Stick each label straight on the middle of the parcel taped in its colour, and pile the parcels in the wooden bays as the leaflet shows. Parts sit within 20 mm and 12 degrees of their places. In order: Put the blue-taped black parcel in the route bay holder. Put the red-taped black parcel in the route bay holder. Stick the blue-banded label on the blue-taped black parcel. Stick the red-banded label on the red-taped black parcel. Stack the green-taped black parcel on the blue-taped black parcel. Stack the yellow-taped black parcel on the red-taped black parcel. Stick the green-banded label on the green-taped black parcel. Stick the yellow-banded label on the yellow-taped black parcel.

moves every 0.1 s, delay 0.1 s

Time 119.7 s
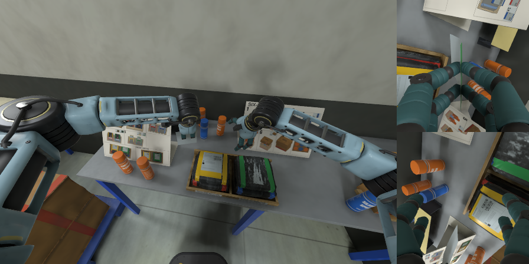C544 R544602354490587548516549414106t519439631i519561631m481562631r481439631e610567282 L488601359491586549484450585000t519503630i519492631m481492631r481503630e424544301 E500544

hold
L499499498
hold
R498500498
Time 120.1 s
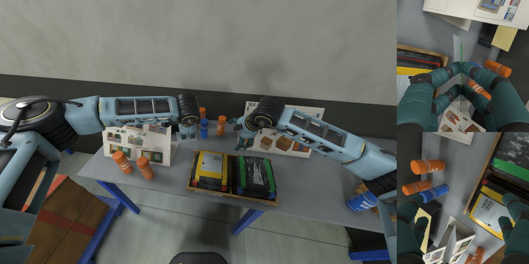C544 R544602354490587548516549414106t519439631i519561631m481562631r481439631e610567282 L488601359491586549484450585000t519503630i519492631m481492631r481503630e424544301 E500544

hold
hold
hold
B500499499
